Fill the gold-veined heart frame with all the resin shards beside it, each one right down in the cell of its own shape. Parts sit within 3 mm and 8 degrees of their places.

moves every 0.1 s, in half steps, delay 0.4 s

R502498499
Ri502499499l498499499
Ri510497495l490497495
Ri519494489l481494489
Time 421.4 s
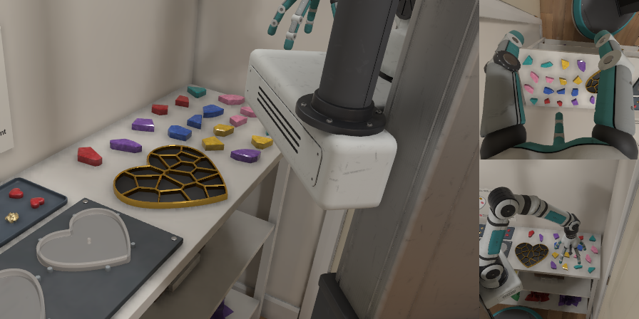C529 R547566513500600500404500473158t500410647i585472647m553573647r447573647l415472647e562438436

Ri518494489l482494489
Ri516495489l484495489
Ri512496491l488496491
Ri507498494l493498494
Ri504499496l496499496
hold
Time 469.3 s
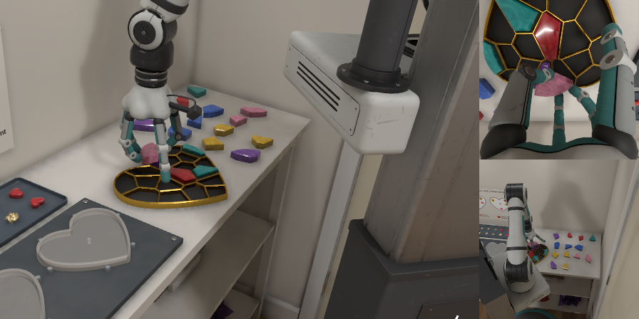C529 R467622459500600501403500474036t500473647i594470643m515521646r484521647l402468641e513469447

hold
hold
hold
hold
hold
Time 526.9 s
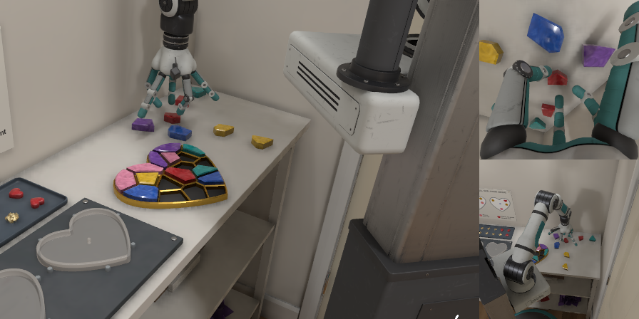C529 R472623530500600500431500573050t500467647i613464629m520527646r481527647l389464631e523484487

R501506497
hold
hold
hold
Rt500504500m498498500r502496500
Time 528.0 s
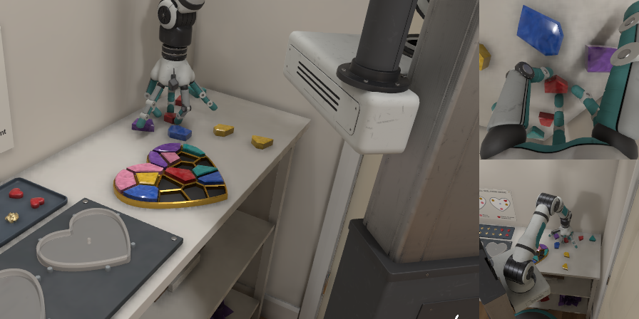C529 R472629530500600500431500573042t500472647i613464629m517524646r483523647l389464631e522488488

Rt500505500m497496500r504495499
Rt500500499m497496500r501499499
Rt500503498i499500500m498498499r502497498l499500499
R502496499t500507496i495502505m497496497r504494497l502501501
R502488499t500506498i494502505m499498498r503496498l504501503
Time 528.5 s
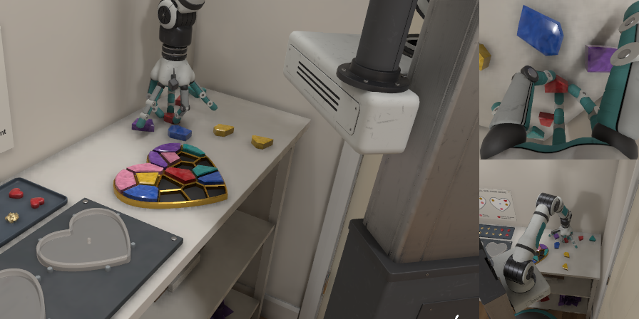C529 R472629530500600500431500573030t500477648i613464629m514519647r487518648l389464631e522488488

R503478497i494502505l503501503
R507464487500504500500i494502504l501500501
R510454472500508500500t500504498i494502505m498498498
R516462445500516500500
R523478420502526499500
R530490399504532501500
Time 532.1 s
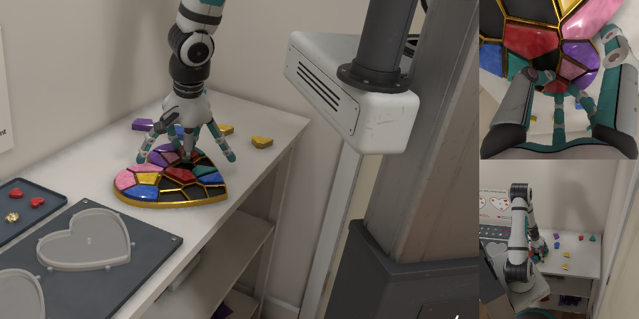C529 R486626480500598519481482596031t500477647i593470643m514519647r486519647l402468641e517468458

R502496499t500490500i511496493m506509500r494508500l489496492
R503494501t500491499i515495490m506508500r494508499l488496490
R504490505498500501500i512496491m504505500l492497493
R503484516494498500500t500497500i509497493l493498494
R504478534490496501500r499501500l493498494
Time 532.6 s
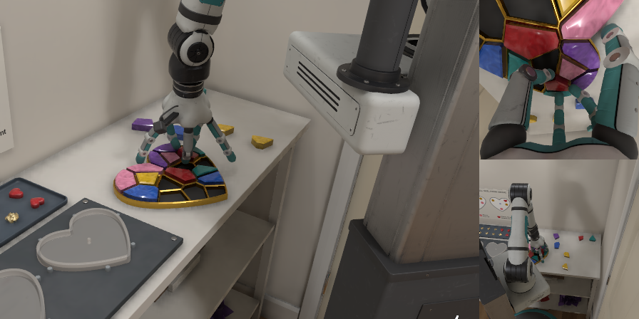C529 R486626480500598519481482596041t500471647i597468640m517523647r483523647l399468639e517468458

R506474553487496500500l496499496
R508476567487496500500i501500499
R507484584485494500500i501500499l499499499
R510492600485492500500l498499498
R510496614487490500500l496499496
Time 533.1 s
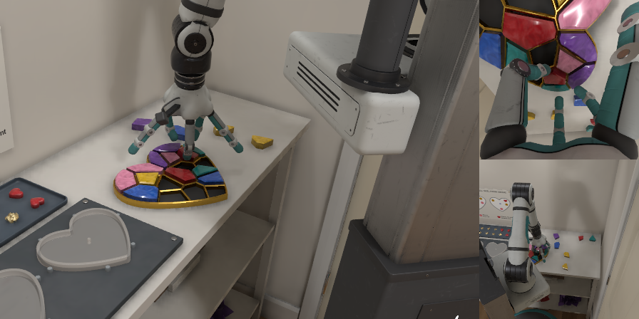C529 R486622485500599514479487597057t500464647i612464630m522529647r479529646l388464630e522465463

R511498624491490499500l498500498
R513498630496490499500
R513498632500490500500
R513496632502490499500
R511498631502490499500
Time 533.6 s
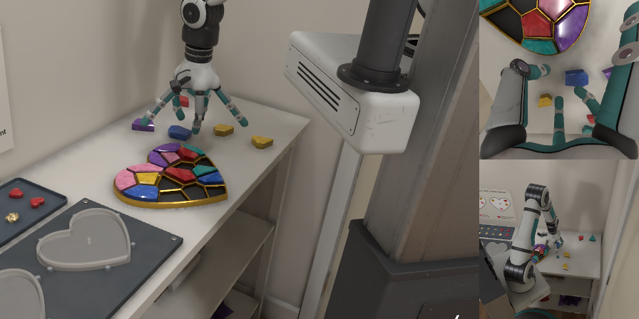C529 R488619511500600501473499596057t500464647i612464629m522530647r478529646l387464629e529469481

R511500631503490501500
R513502630503490501500
R512506620502490499500
R512510605502492499500
R509508577503494501500
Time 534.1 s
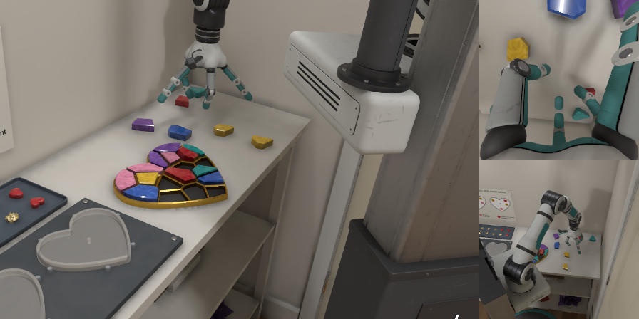C529 R490619547500600499464501593057t500464647i613464629m522530647r478529646l387464629e535482497

R506504548
R503500522
hold
R501498497500498500500
hold
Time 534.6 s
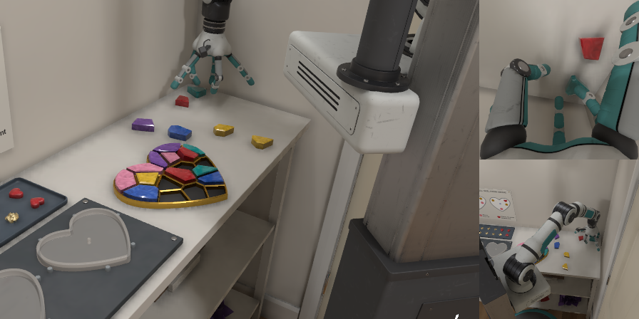C529 R492622574500600500457500590057t500464647i613464629m522530647r478529646l387464629e538498507

R502498499500500500500
hold
hold
R503508497
R503520497
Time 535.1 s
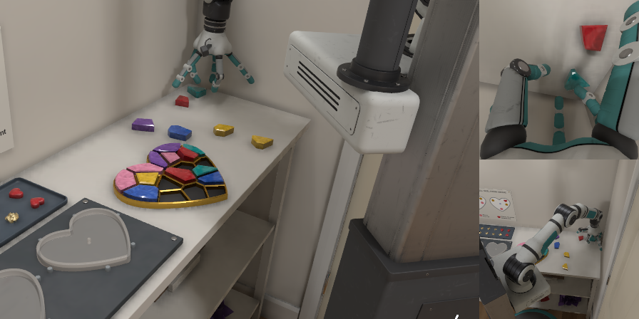C529 R492622576500600500456500590057t500464647i613464629m522530647r478529646l387464629e538499507

R504522499
R502516499
R503508495
R504502486
R508502472m500500501
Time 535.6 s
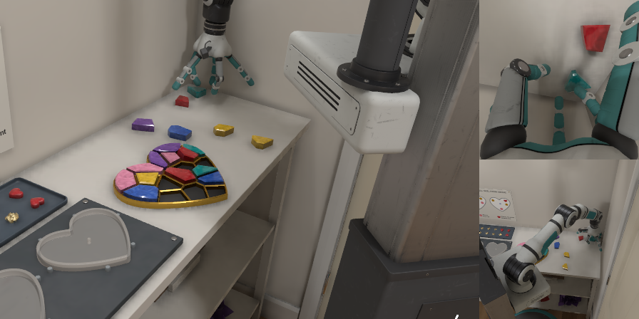C529 R493625576500600500456500590057t500464647i613464629m522530647r478529646l387464629e538502507

R509502460500500500500
R511502455m501500501
R511502455
R510502464
R508502472m502499501
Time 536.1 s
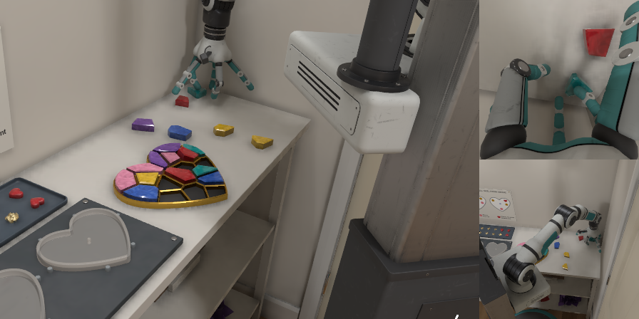C529 R493626573500600500456499590057t500464647i613464629m520530646r478529646l387464629e537498506

R505496484
R503488491m503499501
R499482498499494498500
R495480504500484500500m500500499
R486478509500466500500
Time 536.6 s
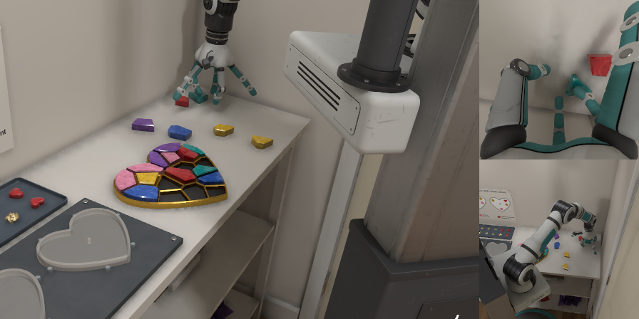C529 R495626564499600501456499590057t500464647i613464629m520530646r478529646l387464629e537492504

R479476513500450500500m499501500
R473484515500442500500
R473498515500442500500
R480506510500454500500
R489506505500470500500
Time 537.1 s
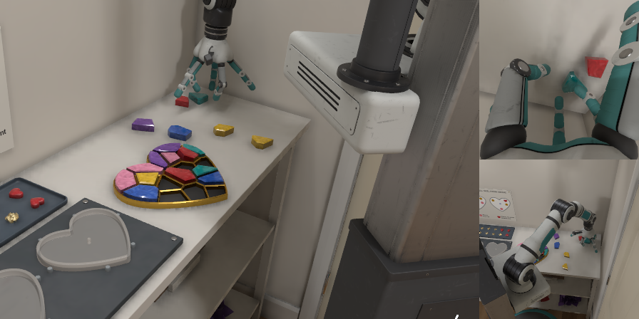C529 R492622565500600500441500581057t500464647i613464629m522529646r478529646l387464629e536491503

R495500504500486500500
R500498500500496500500
hold
hold
R501504502503500501500
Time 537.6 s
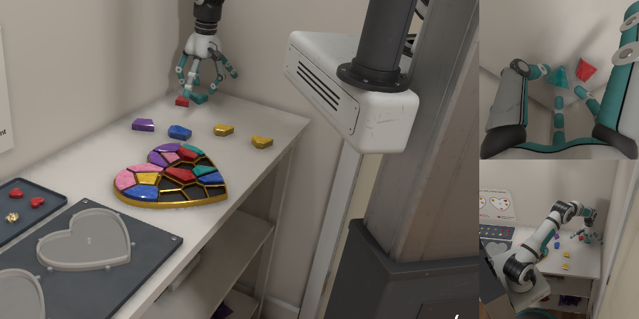C529 R487622568500600500414500551057t500464647i613464629m522530647r478529646l387464629e534496504

R500512506
R501524504
R503528501
R502524499
R502514499
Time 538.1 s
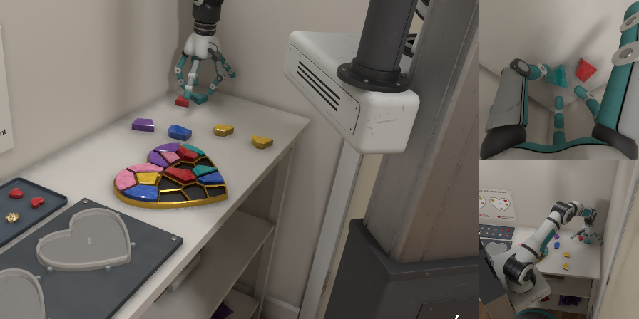C529 R486623569500600501413499550057t500464647i613464629m522530647r478529646l387464629e534497504

hold
hold
hold
R502498499
Rt500502500m498498500r501499500
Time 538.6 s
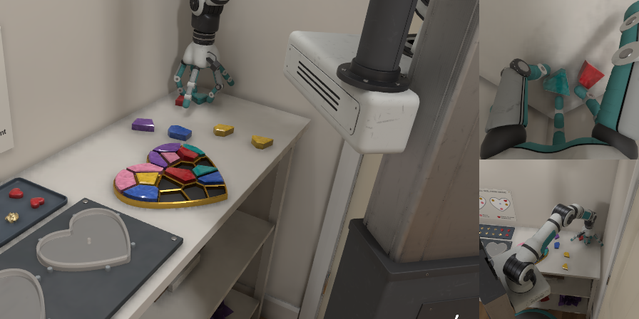C529 R486629569500600501413499550057t500464647i613464629m522530647r478529646l387464629e534502505

Rt500506500m496495500r503496500
R504496499500498500500
Rt500506500m496495500r503496500
Rt500506500m496495500r503496500
R501498497t500505500m496495500r503496500
Rt500506500m496495500r503496500
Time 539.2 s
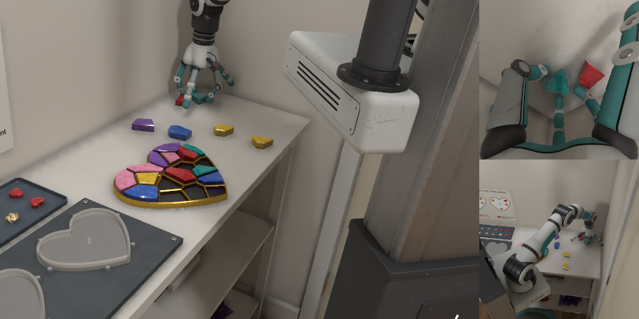C529 R486629569500600501413499550051t500467647i613464629m520527647r480528647l387464629e534502505

Rt500506500m496495499r503496500
R502498499t500501500m498497499r501498500
Rt500503498i499500501m498496498r502497499l502500502
Rt500506496i495501504m496495497r503496497l506501505
R502496499i494502505
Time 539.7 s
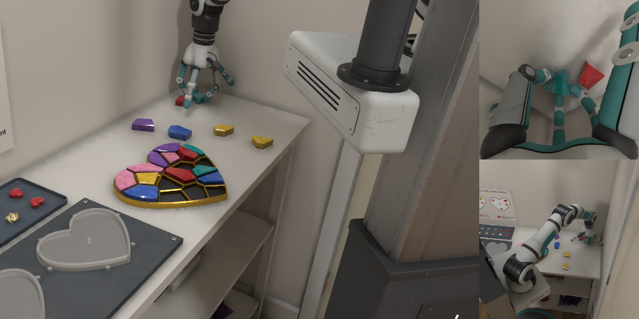C529 R486629569500600501413500549037t500475647i613464629m515521647r484522647l387464629e534502505

R504488499t500507497i494502505m496495498r504496498l506502505
R503476495i494502505l506502505
R502460485500502500500i494502505l506502505
R500454466498506501500i494502504m496494497l506502505
R499462435498512501500i494502504l506502504
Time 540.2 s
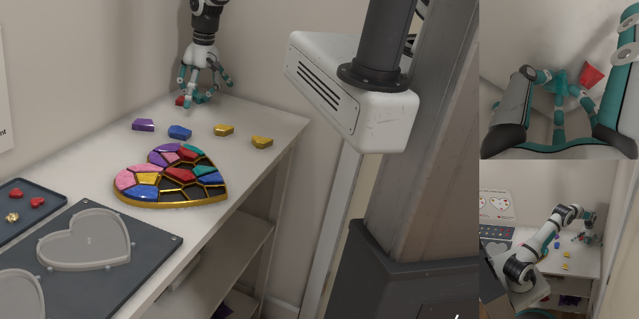C529 R486629570500600501413500549035t500476646i608465633m514520647r484522646l392465633e534502505

R498478406498516501500t500506498i494502504l504501502
R495488382500518500500i494502504m496495497l501501501
R495494368500520500500i494502503l503501501
R496498363500520500500
R496498363498522501500l501500501
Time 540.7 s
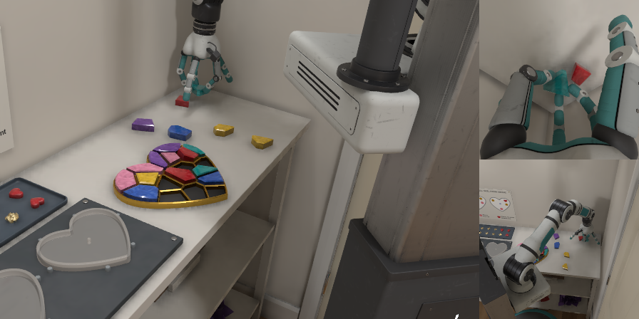C529 R486620560500600500416500554035t500476646i600468639m514520647r484522647l400467640e533487499

R496498363498522501500l503501502
R497498361498520501500
R497498361498520501500l499500499
R496498363498520501500l499500499
R496498363501520502500l500500499
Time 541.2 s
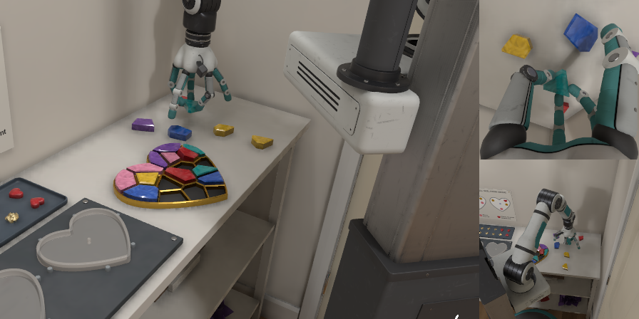C529 R484620525499600501428499570035t500476647i593470643m514520647r484522647l402468641e528472483

R496498365503520503500
R497500382506518505500l502501501
R497500401508516506500
R498502413508514506500
R500504425506512506500
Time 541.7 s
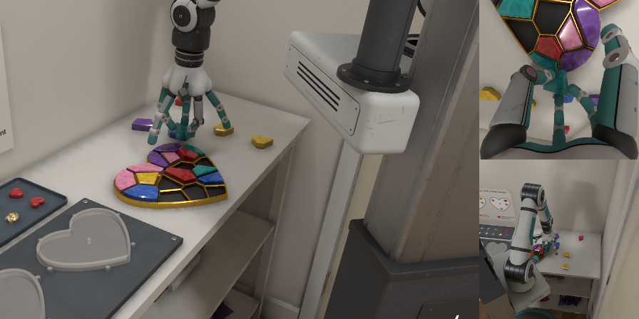C529 R483620488499600502443498582035t500476647i593470643m514520647r484522647l405469642e523464464

R500506437506510506500
R499506444506510506500
R501506448506510506500
R501506456506508506500
R501504464504506505500m495496498
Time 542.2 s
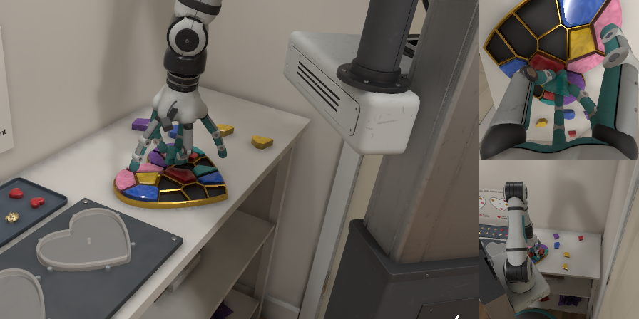C529 R482621464495599510454489588035t500476647i593470643m514520647r484522647l406470643e519462449

R502502479
R502500493501502502500
hold
hold
R504506501499500498500
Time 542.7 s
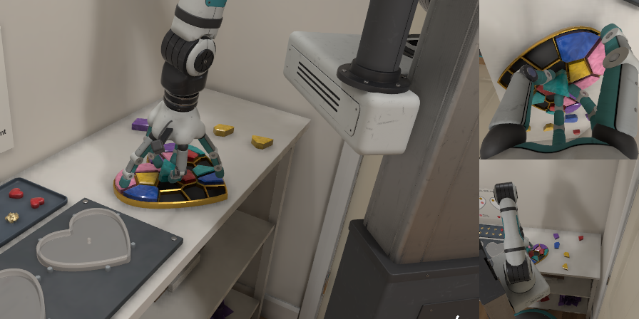C529 R481622452491598515461482590035t500476647i593470643m514520647r484522647l406470643e517463440

R504512501
R504516501
R504516499
R502508499
R502502499
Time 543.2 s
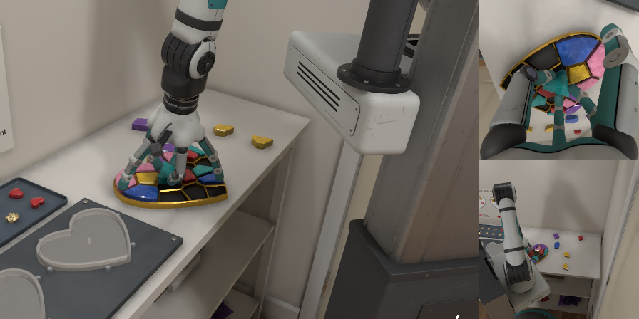C529 R481623452491598515461482590035t500476647i593470643m514520647r484522647l406470643e516464440

hold
hold
Rt500503499m497497499r502497499
Rt500499500m500499500r500499500
Rm500501500r500501500
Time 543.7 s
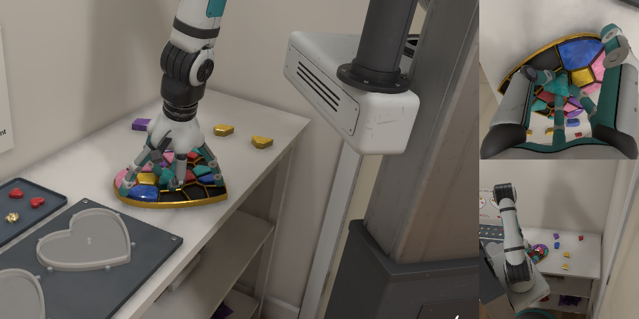C529 R481626452491598515461483590035t500476647i593470643m514521648r484522647l406470643e515466440

Rt500499500r499501500
Rt500499500m500501500
Rr499501500
Rt500495500i501500499m503504499r497504500l499500499
Rt500492499i509497495m506508498r494508499l490497494
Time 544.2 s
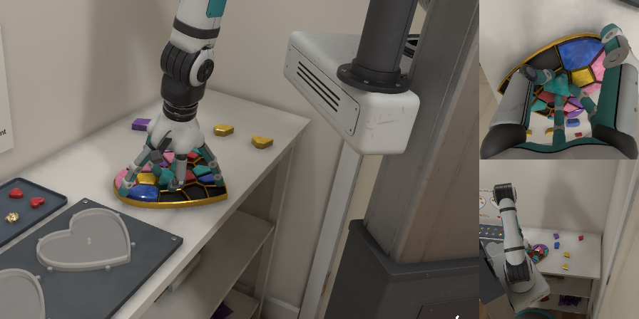C529 R481626452491598515461483590038t500475647i593470643m515522648r483523647l406470643e515466440

R502498499t500490499i514495491m507509498r492511499l486495491
R503496501500502500500t500493500i512496492m505506500r494508500l486495490
R504490507497506499500i509497493m502502500r498502500l490496492
R507484515496510499500i507498495r501498500l494498494
R511478528493518498500t500499500r502497500l496499496
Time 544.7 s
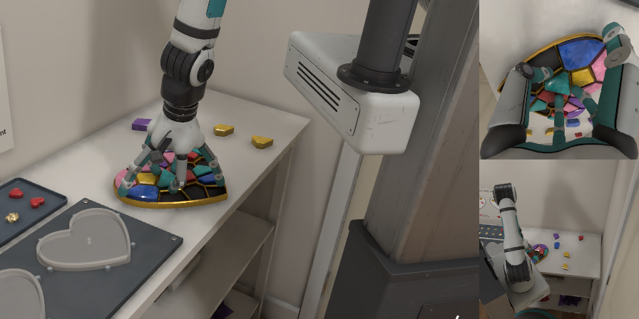C529 R481626451491598515461483590053t500467646i600467639m520528646r479529646l399468638e515466440

R514476540489526499500i504499497l498499498
R520476550487534498500
R527482575486548496500
R535490600486562496500i501500499
R539494612489570497500
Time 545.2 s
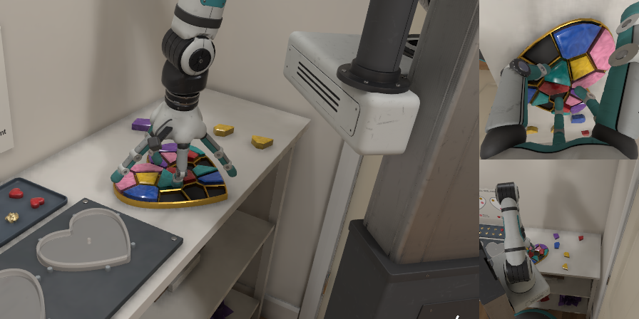C529 R483622457494599511473488596059t500463647i611464631m522530647r478530646l388464630e518463445

R540496615491572499500
R542498615496570499500
R541498613500570500500
R541500613502570499500
R540502611502570499500
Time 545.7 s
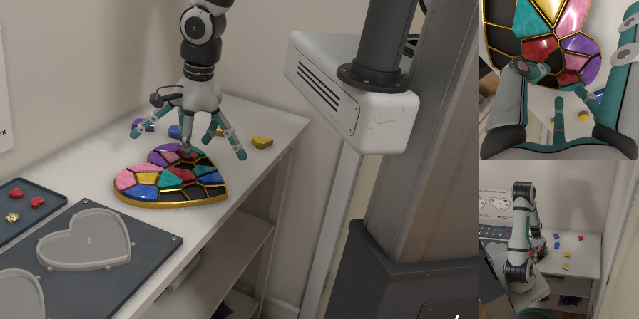C529 R491619483500600501528500596058t500463647i612464629m522530647r478530646l388463629e526462465

R538506601502566499500
R531510587502558499500
R523508560502542499500
R516504537502526499500
R509500516502512499500
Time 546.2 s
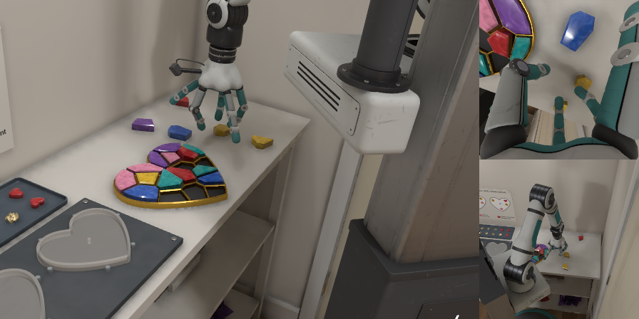C529 R502620513500600500581500559058t500463647i613464629m522530647r478530646l388463629e534465483

hold
hold
hold
R494494487
R485490471500502500500
